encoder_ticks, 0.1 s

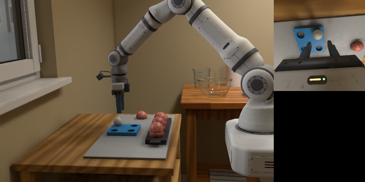R joints 21 39 92 0 49 -23, 605 -214 100, 0 0 -100, 3 -100 0, 50. Torso joints 556. Base. Camera 267 1190 440, 18 -97 -18, -98 -18 -4
2291,2487,3094,2045,2610,1788,50,556,0,0,2048

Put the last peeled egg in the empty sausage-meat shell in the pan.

2282,2505,3071,2048,2612,1802,50,556,0,0,2048
